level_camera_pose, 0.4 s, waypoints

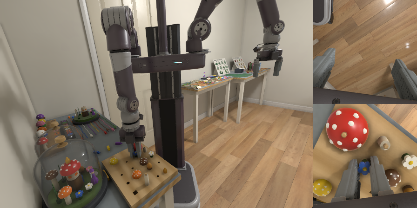R -120 382 494, 0 100 0, 100 0 -10, 21. L 582 142 769, 0 100 0, 100 0 -8, 94. Base. Camera 1199, -3 32 95, 100 8 0
R470595373500600500600500490021 L646536442500600500600500492094 B500500500

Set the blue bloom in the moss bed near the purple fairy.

R470586374500600500600500490018
